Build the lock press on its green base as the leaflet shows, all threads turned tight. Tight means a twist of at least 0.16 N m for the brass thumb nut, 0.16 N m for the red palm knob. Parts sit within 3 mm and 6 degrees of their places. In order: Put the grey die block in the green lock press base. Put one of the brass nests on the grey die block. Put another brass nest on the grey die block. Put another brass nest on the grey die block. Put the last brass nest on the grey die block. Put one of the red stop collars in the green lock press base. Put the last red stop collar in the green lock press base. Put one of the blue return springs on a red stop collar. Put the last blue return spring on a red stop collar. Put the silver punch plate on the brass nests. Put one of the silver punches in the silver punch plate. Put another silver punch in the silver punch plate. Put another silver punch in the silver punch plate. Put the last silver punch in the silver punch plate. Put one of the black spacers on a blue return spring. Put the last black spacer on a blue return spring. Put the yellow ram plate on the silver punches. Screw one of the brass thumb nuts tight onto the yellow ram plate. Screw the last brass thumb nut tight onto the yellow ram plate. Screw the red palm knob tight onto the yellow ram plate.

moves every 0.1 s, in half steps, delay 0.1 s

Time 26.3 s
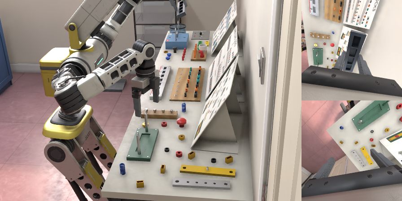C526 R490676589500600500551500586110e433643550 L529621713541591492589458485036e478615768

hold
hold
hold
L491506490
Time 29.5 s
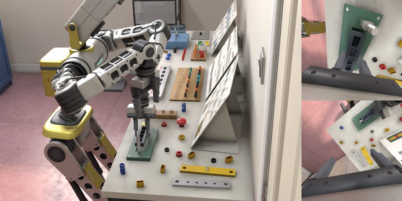C526 R490676588500600500551500586110e433643550 L480734638497598483599500484036e504644707

L501514503
L502506501
hold
hold
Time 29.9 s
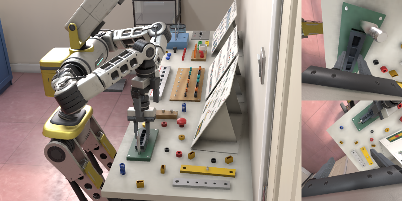C526 R490676588500600500551500586110e433643550 L480737638497598483599500484036e504646706

hold
hold
hold
L502496501
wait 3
L502504501499502502500
L503512503497502503500
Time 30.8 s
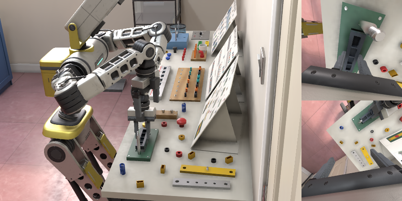C526 R490676588500600500551500586110e433643550 L481737638498598483599500484036e504646706

L501514503
L499510502
L500504500
L500502500
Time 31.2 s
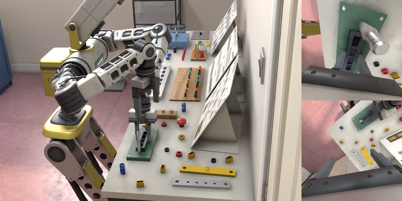C526 R490676588500600500551500586110e433643550 L481740639496598481599501483036e505648707

L500502500
L500502500
hold
hold
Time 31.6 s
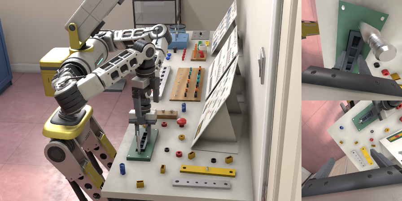C526 R490676588500600500551500586110e433643550 L481741639496598481599501483036e505649706

L499500502500500500511
L499498502
R508506501500506500500 L500488500
R518516503501512503460 L500476500
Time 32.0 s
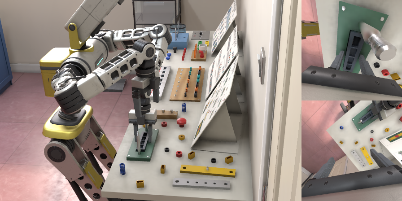C526 R490676588500600500551500586110e433643550 L481741639496598482599500483047e505649706

R536528506502524505460 L501462503
R551538508504538506460 L502448505502500501500e495462513
R565548511507550505460 L506424513e494450526
R573554512509558506500 L509402525504500500500
